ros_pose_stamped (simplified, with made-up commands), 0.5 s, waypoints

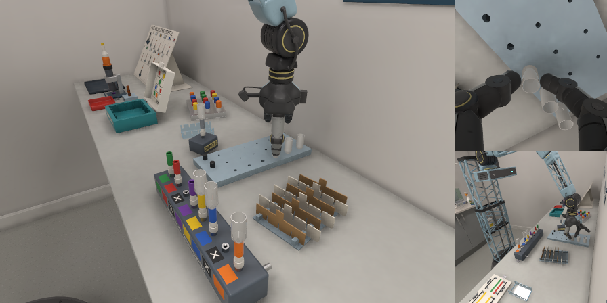R 820 -22 62, 3 3 -100, 59 81 4, 23, tips 0 -25 176, 30 125 157, 0 22 178, -30 125 157. Base. Camera 405 -584 434, 37 78 -50, 90 -44 -2
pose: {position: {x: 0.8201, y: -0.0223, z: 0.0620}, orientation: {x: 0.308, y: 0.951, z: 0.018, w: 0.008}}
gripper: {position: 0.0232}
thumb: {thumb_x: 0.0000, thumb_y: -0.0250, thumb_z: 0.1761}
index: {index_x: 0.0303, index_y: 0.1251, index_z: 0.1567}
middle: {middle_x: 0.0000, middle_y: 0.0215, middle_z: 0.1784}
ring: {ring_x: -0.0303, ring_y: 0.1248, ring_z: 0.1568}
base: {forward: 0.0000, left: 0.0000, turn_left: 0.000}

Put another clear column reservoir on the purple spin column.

pose: {position: {x: 0.8191, y: -0.0230, z: 0.0744}, orientation: {x: 0.308, y: 0.951, z: 0.018, w: 0.008}}
gripper: {position: 0.0004}
thumb: {thumb_x: 0.0000, thumb_y: -0.0083, thumb_z: 0.1705}
index: {index_x: 0.0303, index_y: 0.1169, index_z: 0.1639}
middle: {middle_x: 0.0000, middle_y: -0.0026, middle_z: 0.1688}
ring: {ring_x: -0.0303, ring_y: 0.1161, ring_z: 0.1636}
base: {forward: 0.0001, left: 0.0000, turn_left: 0.000}
